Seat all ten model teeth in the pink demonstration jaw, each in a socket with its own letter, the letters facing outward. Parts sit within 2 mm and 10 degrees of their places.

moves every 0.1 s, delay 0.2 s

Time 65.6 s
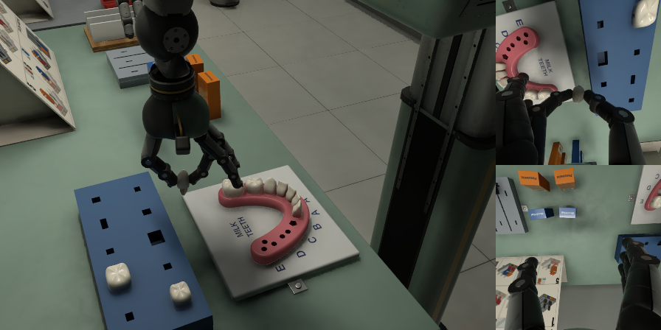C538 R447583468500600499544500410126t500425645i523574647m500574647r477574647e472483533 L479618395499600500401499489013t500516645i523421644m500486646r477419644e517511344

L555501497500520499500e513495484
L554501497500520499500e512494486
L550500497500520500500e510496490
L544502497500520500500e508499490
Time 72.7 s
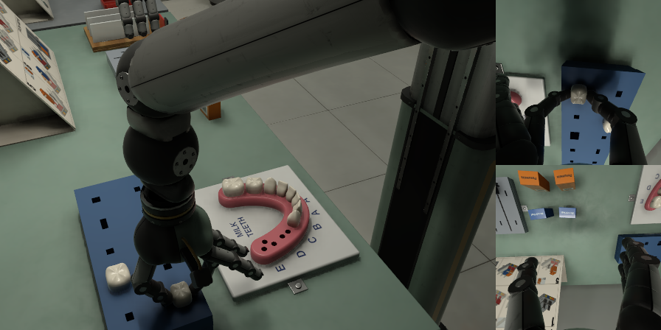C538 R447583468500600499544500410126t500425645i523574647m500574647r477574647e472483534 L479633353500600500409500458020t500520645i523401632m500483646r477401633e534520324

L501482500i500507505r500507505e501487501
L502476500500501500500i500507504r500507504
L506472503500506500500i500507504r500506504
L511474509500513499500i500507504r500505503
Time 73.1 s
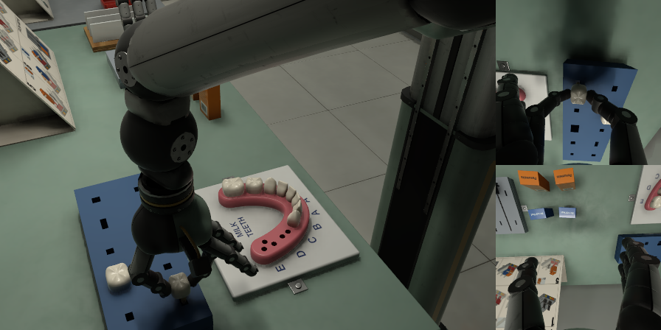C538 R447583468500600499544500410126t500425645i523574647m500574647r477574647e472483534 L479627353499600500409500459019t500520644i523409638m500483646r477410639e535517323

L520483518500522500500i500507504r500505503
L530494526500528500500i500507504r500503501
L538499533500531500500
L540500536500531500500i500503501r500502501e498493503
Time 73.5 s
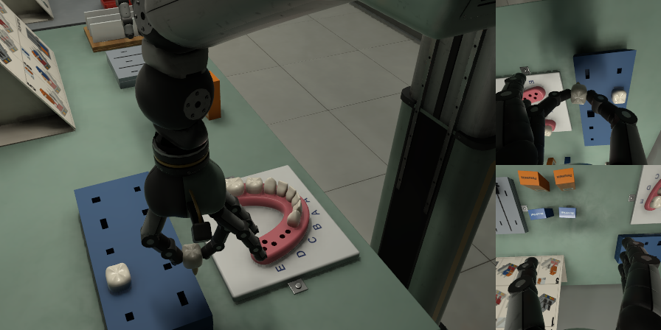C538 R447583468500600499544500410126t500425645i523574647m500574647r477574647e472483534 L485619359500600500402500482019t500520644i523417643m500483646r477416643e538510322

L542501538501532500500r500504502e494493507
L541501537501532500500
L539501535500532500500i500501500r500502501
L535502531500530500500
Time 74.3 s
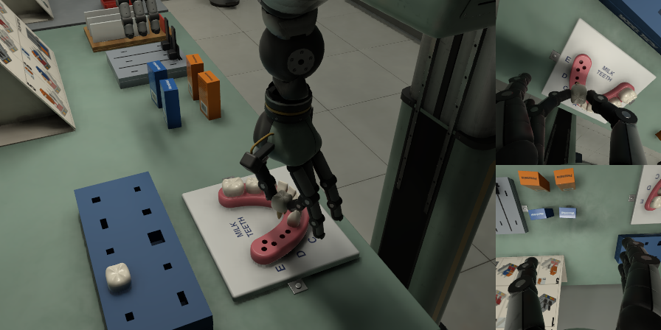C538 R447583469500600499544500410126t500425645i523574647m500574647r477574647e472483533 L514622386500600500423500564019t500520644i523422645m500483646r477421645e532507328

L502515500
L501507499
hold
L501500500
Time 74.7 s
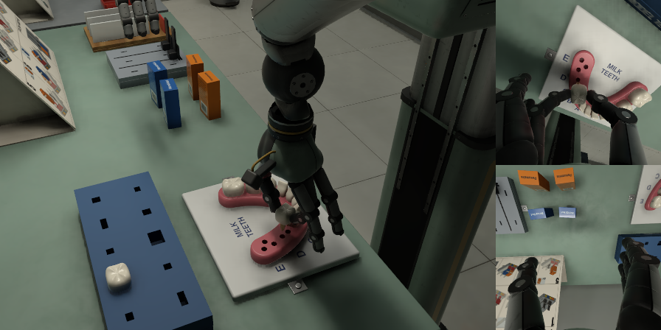C538 R447583468500600499544500410126t500425645i523574647m500574647r477574647e472483533 L515629387500600500425500566019t500520644i523422645m500483646r477421645e529514329

hold
hold
L501502500499499500500
L501504500499499499500
L502507500
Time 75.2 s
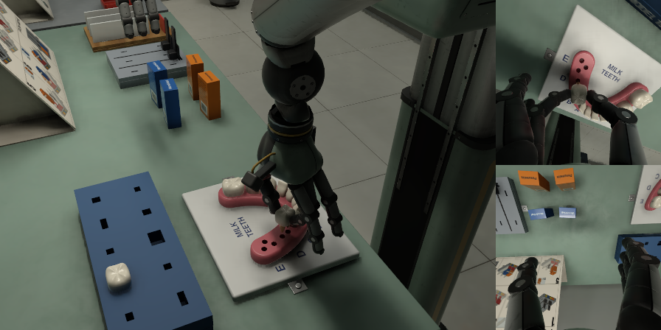C538 R447583468500600499544500410126t500425645i523574647m500574647r477574647e472483533 L515629387500600500425500566019t500520644i523422645m500483646r477421645e529514329

L502508500e496505505
L501509500
L501510500
L502510500
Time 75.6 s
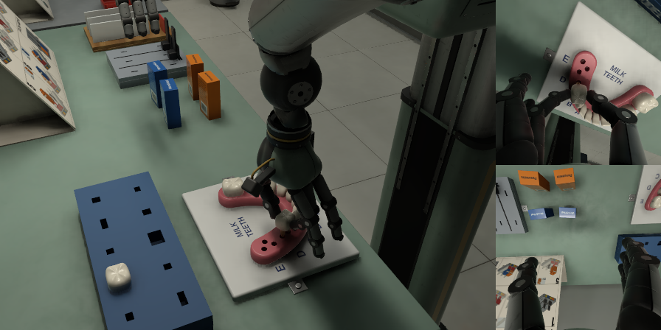C538 R447583468500600499544500410126t500425645i523574647m500574647r477574647e472483533 L515632387501600499425502566019t500520644i523422645m500483646r477421645e527516331

L501508500
hold
hold
hold
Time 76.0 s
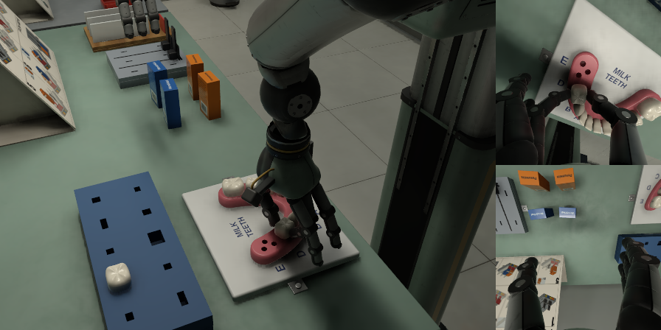C538 R447583468500600499544500410126t500425645i523574647m500574647r477574647e472483533 L515637387501600499424502566019t500520644i523422645m500483646r477421645e526519331

Lt500493498m500510497r500501500
Lt500498499m500504499
Lt500501500m500499500r500499500
L501498499r500499500
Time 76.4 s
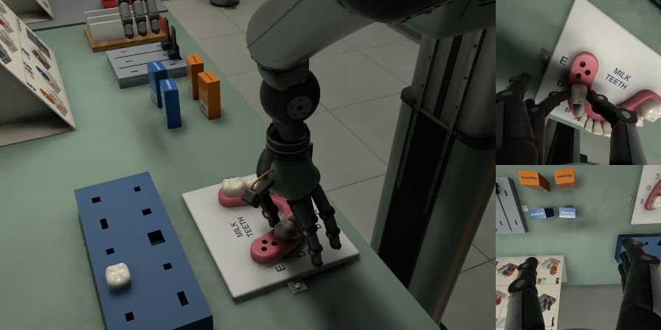C538 R447583468500600499544500410126t500425645i523574647m500574647r477574647e472483533 L515637387501600499424501566019t500520644i523422645m500483646r477421645e526519331

Lt500501500
L501498500t500501500m500499500
L501495500t500503500i500498499m500497500r500499499
L501490500t500507500i500491495m500492500r500492495
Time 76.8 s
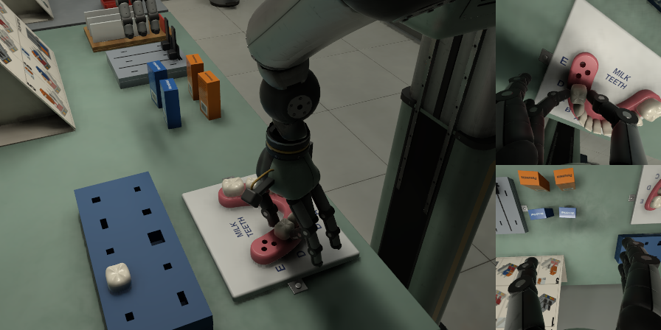C538 R447583468500600499544500410126t500425645i523574647m500574647r477574647e472483533 L515637387501600499424501566023t500521645i523422645m500481646r477420645e526519331

L502483500t500508500i500486493m500492500r500487492
L501478499499499500500i500482489r500486492
L496471497500495500500i500486491r500487491
L489468494500490500500i500490492m500498500r500490492
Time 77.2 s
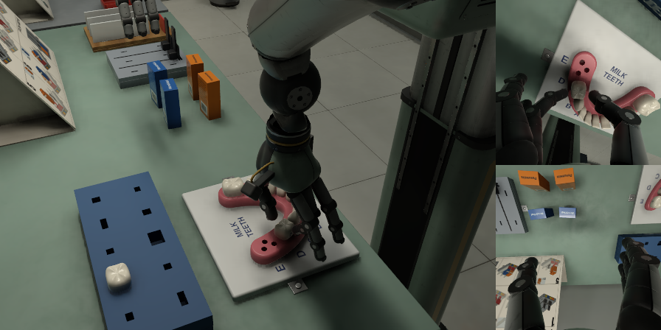C538 R447583468500600499544500410126t500425645i523574647m500574647r477574647e472483533 L515632387501600499425501566034t500527645i523415641m500475646r477414641e527516331

L477479489500483500500i500493495r500495496
L464493483500476500500r500492493e503496499
L454500478500474500500r500493494e499502501
L449500476500474500500r500497497e496504503
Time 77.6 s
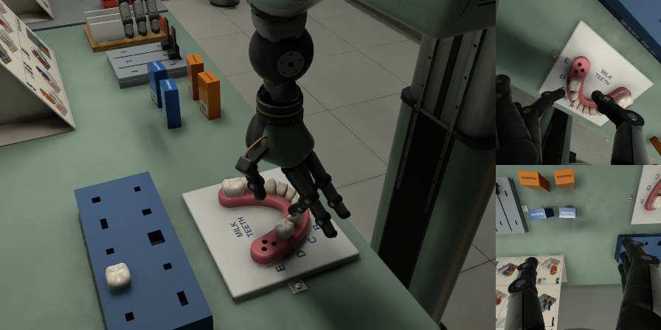C538 R447583468500600499544500410126t500425645i523574647m500574647r477574647e472483533 L509621385501600499415501553041t500530645i523400631m500472646r477403634e531508329

L447500476500474501500r500499499
L448500476499474501500
L449500476499474501500
L448499476500474501500
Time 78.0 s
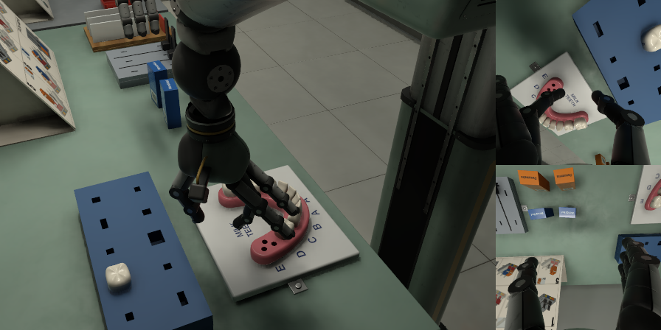C538 R447583468500600499544500410126t500425645i523574647m500574647r477574647e472483533 L487621374501600500401501516041t500530645i523398629m500471646r477398630e530509329

L452499477500474501500
L460501481500475501500
L472506486499482501500
L485512492499490501500
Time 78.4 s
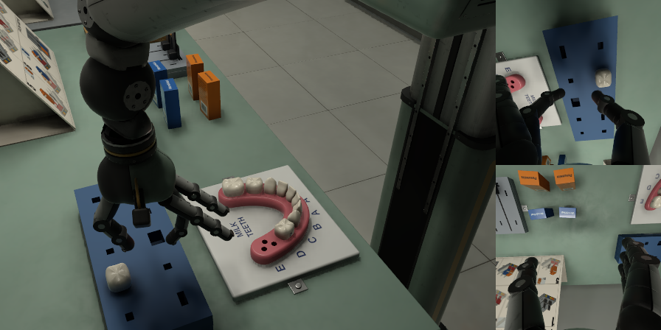C538 R447583468500600499544500410126t500425645i523574647m500574647r477574647e472483534 L465621364501600500403501477041t500530645i523398629m500471646r477397629e524514335

L494519497500495501500
L500522499
L502519499
L501512499
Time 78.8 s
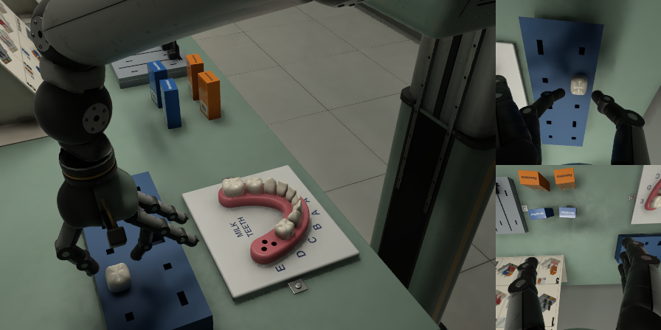C538 R447583468500600499544500410126t500425645i523574647m500574647r477574647e472483534 L456626360501600500409501459041t500530645i523398629m500471646r477397629e520520339

hold
L502500500
L502499500
hold
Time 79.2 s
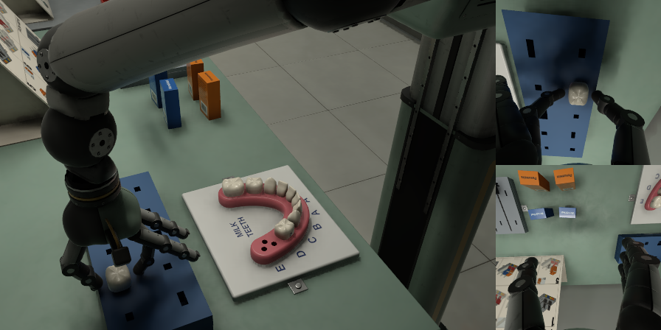C538 R447583468500600499544500410126t500425645i523574647m500574647r477574647e472483534 L456632360500600500409500459041t500530645i523398629m500471646r477397629e519524340

Lt500499500m500501500
L501500500t500495500m500505500
L501501500t500492500m500508500
Lt500496500m500503500
Lt500496500i500501501m500505499r500502502
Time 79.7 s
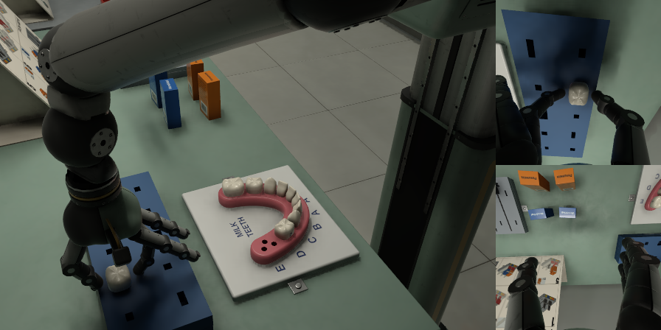C538 R447583468500600499544500410126t500425645i523574647m500574647r477574647e472483534 L456632360500600500409500459039t500529645i523398629m500473646r477397629e519524340

L502499500t500493498i500504503m500511497r500505504
Lt500490497i500506505m500515495r500506505
Li500506505m500513496r500506505
L501498500t500490497i500506505m500513496r500506505
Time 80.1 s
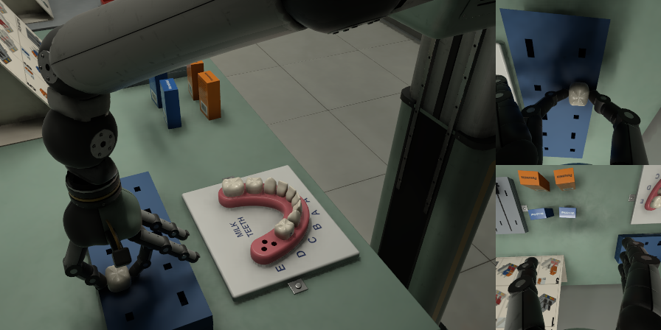C538 R447583468500600499544500410126t500425645i523574647m500574647r477574647e472483534 L456633360500600500409500459028t500524645i523399631m500478646r477399631e519525340

L501497500i500506505r500506505e498497502
L502493500i500507505r500507505e499495502
L502489499e500493500
L501482499
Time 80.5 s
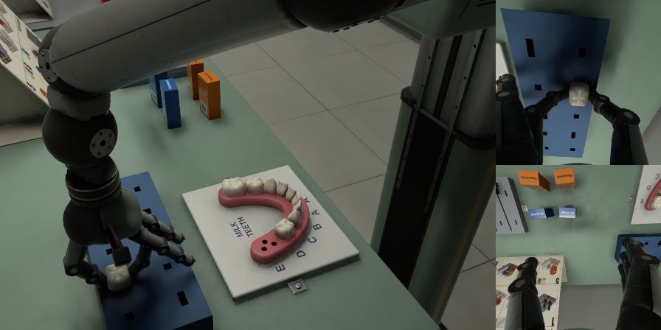C538 R447583468500600499544500410126t500425645i523574647m500574647r477574647e472484534 L456632360500600500409500459026t500523644i523406636m500479646r477406637e519524340

L503477500500501500500t500491498i500503502r500502501
L507472502500506500500i500503502r500503502
L514473505500512500500
L524482509500521500500
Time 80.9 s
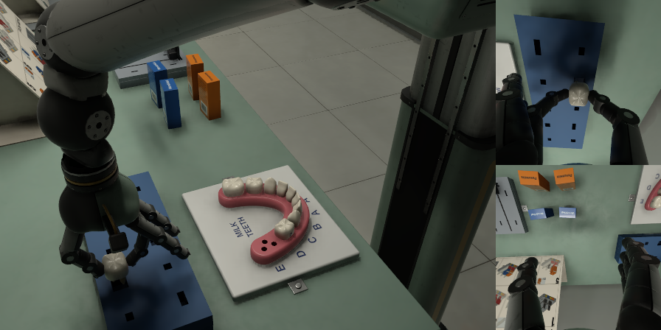C538 R447583468500600499544500410126t500425645i523574647m500574647r477574647e472483534 L456625360500600500409500459026t500523644i523411640m500479646r477412640e520519339

L534493512500528500500
L541499515500531500500r500499500
L546500517500532500500
L547500518500531500500i500499499r500498499e512487491
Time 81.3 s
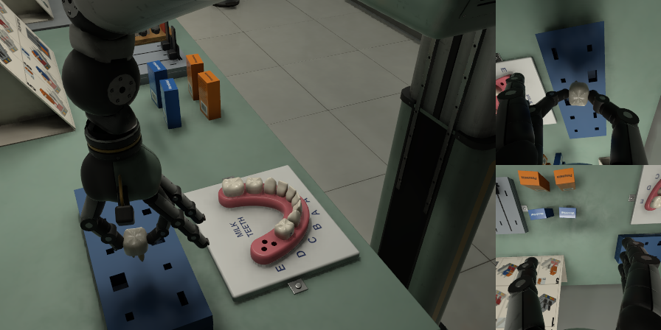C538 R447583468500600499544500410126t500425645i523574647m500574647r477574647e472483534 L466618364500600500401500487026t500523645i523414642m500479646r477414642e525511334

L549501519501532500500
L548501518501532500500i500500499
L547501517500532500500i500503501
L543500516500531500500i500504502
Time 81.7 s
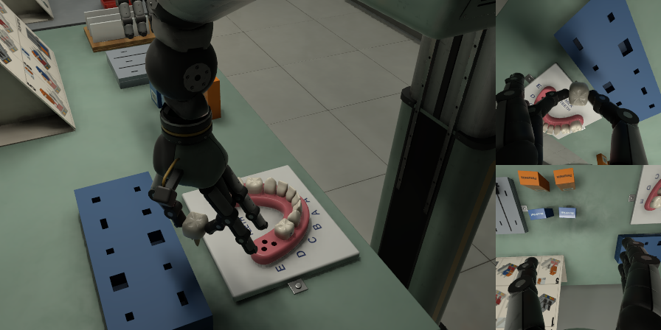C538 R447583468500600499544500410126t500425645i523574647m500574647r477574647e472483534 L485619372499600500406499535026t500523645i523414642m500479646r477413641e531506329

L538501515500529499500t500491497i500506503
L528508511500522499500
L517515506501513500500
L508519503501506500500i500503501e497524496
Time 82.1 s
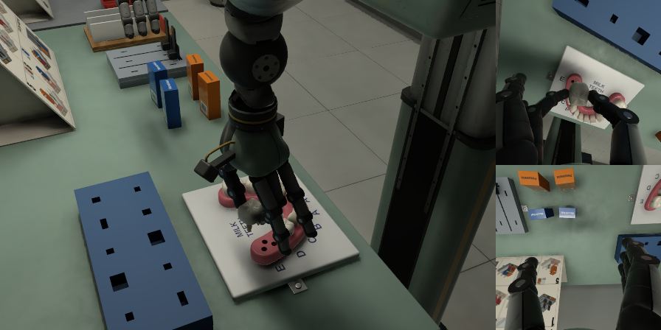C538 R447583468500600499544500410126t500425645i523574647m500574647r477574647e472483533 L504619379499600500433500574026t500523645i523418643m500479646r477412640e533504328

L503520500e497525496
L501515499e497516499
L502508500
hold
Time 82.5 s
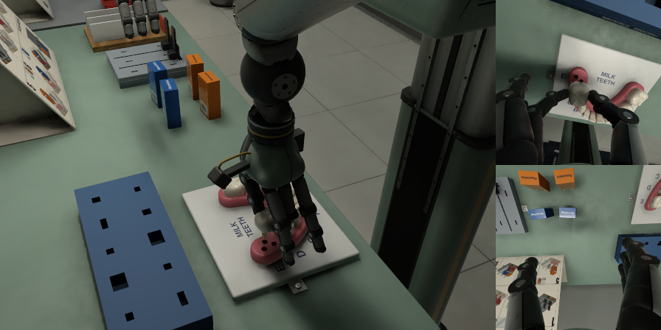C538 R447583468500600499544500410126t500425645i523574647m500574647r477574647e472483533 L508627381500600500442500582026t500523645i523422645m500479646r477412640e532512327

hold
hold
hold
hold
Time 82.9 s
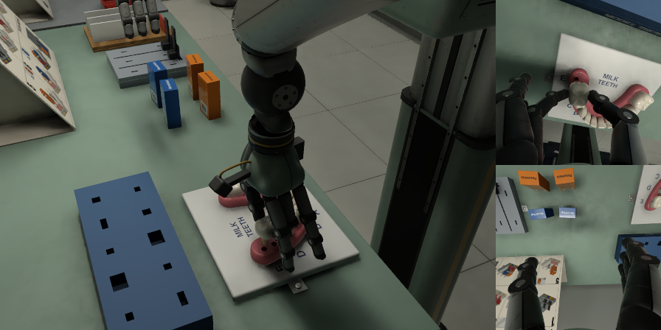C538 R447583468500600499544500410126t500425645i523574647m500574647r477574647e472483533 L508629381500600500442500582026t500523645i523423645m500479646r477412640e532513327

hold
L501502500
L501505500500501500500
L501507500
L501508499
L501509499
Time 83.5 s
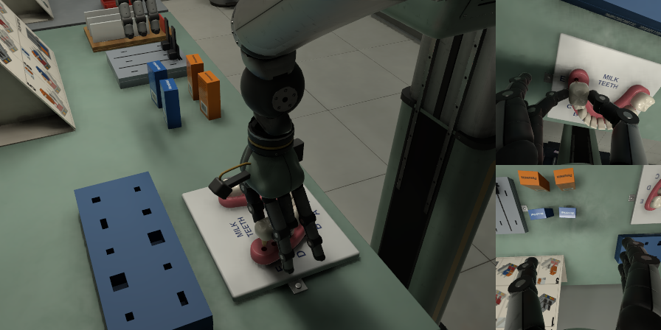C538 R447583468500600499544500410126t500425645i523574647m500574647r477574647e472483533 L508631381500600500443500582026t500523645i523423645m500479646r477412640e531514327

L501510500e500515498
L501509500e502518496
L502508500e502516497
L501504500
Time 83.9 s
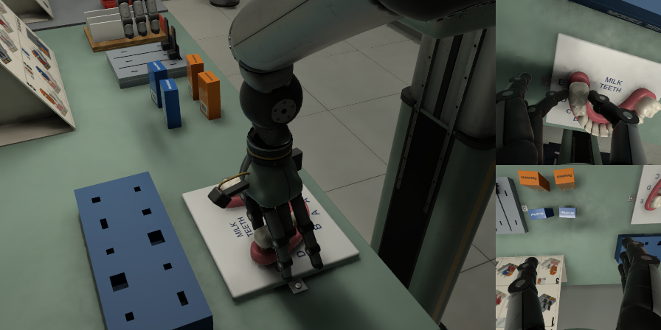C538 R447583468500600499544500410126t500425645i523574647m500574647r477574647e472483533 L508635381500600500443500582026t500523645i523423645m500479646r477412640e531518327

L501501500
hold
hold
Lt500494498m500510497
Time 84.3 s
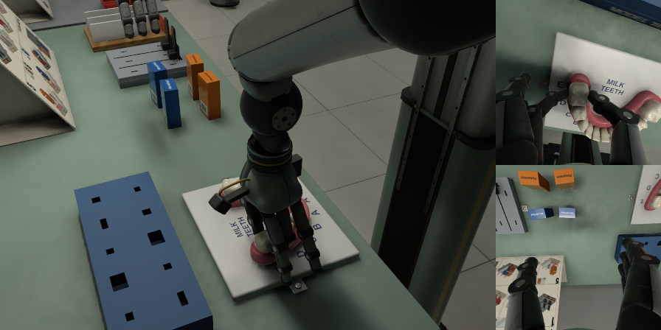C538 R447583468500600499544500410126t500425645i523574647m500574647r477574647e473484534 L508637381500600500443500582026t500522645i523423645m500479646r477412640e531522326

L501499500t500498499m500504499
Lt500501500m500499500
hold
L501499500t500501500m500499500
L501498500t500501500
L501495500t500503500m500497500
L501490500t500506500i500492496m500494500r500495497
L502483500t500505500i500486492m500495500r500493495
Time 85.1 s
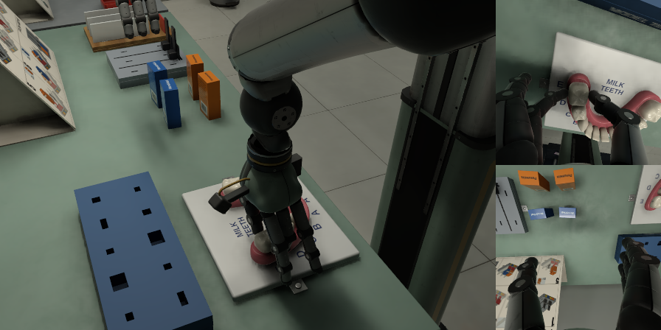C538 R447583468500600499544500410126t500425645i523574647m500574647r477574647e473484534 L508637381500600500443500582030t500524645i523423645m500477646r477412640e531522326

L502475499i500486492
L502458497i500487492r500491492
L504443494i500490493
L508439489i500492494r500493494e528457489
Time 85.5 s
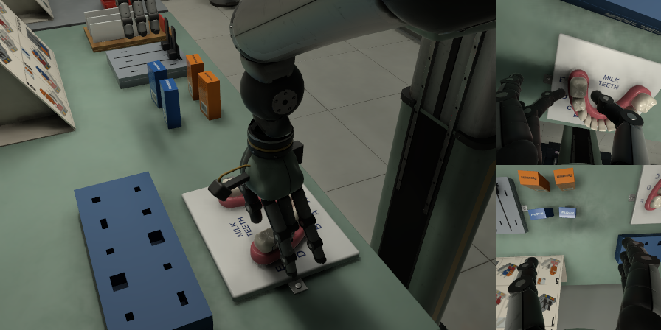C538 R447583468500600499544500410126t500425645i523574647m500574647r477574647e473484534 L508629381500600500443500582040t500529645i523411639m500472646r477407637e533517325

L512442484i500493495r500493494e534460488
L514448480r500493494
L515458479r500496496
L513468481
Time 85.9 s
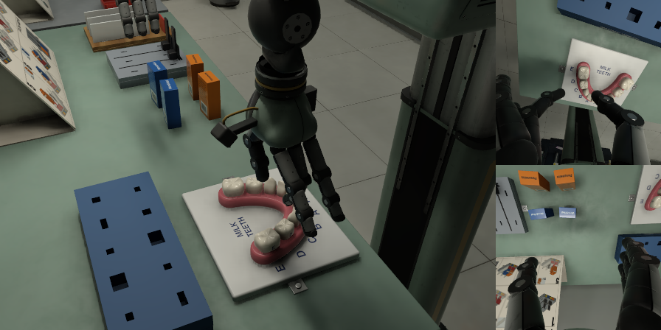C538 R447583468500600499544500410126t500425645i523574647m500574647r477574647e472483533 L511604377499600500443499582041t500530645i523400631m500471646r477401633e545500320

L510480487
L505490493
hold
hold
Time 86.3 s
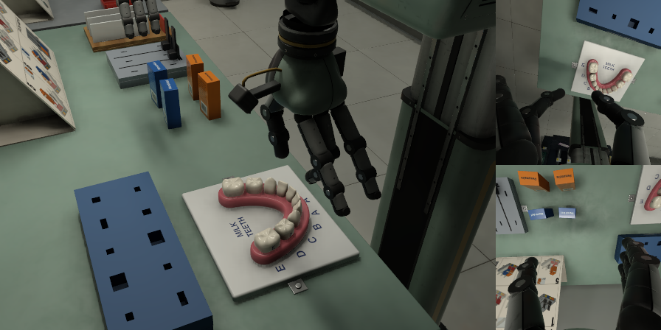C538 R447583468500600499544500410126t500425645i523574647m500574647r477574647e472483533 L516590369499600501443499582041t500530645i523398629m500471646r477398629e560493315

L501499501
hold
hold
hold
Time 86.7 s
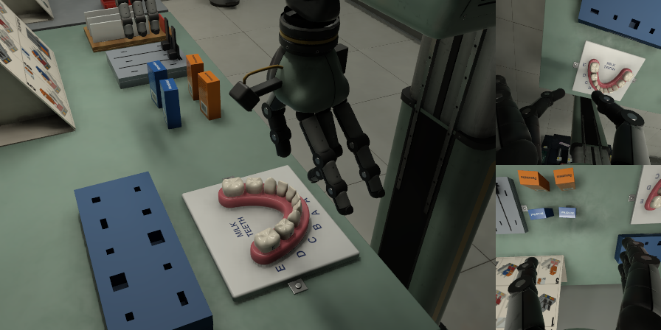C538 R447583468500600499544500410126t500425645i523574647m500574647r477574647e472483533 L516590369500600500443500582041t500530645i523398629m500471646r477397629e561493315

hold
hold
hold
hold
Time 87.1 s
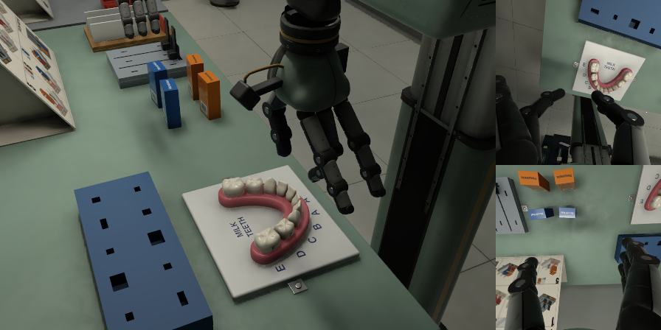C538 R447583468500600499544500410126t500425645i523574647m500574647r477574647e472483533 L516590369500600500443500582041t500530645i523398629m500471646r477397629e561493315

hold
hold
hold
hold
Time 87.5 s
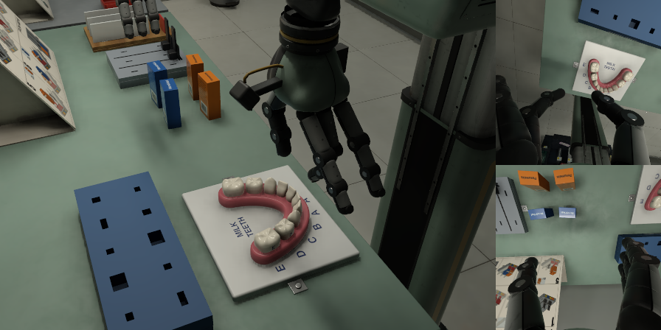C538 R447583468500600499544500410126t500425645i523574647m500574647r477574647e472483533 L516590369500600500443500582041t500530645i523398629m500471646r477397629e561493315

done
